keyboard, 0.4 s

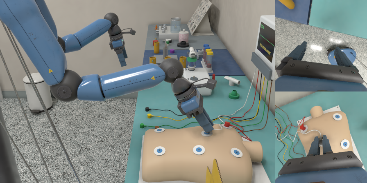R 212 508 785, 54 83 -12, -23 1 -97, 15. L -89 509 1456, 24 97 5, -2 6 -100, 94. Base. Camera 633, -1 43 90, 100 3 0

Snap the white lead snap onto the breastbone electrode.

R> d3 f22 x15
